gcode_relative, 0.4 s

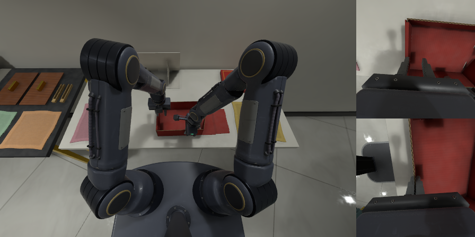R 368 -46 56, 2 21 -98, 100 3 3, 2. L 461 96 103, 0 0 -100, 3 -100 0, 34. Base. Head 0 60. Camera 40 0 776, 50 0 -87, 0 -100 0

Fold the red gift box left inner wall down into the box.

T1 G91 G1 X0.0 Y0.0 Z0.0 A0.0 B0.0 C0.0 S3.1
T2 G91 G1 X-0.6 Y0.2 Z-9.3
